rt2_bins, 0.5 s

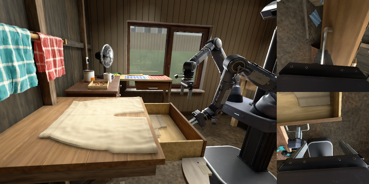R 507 -89 862, 0 0 -100, 0 -100 0, 110. L 540 65 689, 82 -2 -57, 57 0 82, 12. Base. Camera 976 817 1156, -11 -95 -28, -99 10 4

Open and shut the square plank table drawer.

0 128 128 128 128 128 128 0 118 128 128 128 128 128 255 128 128 128
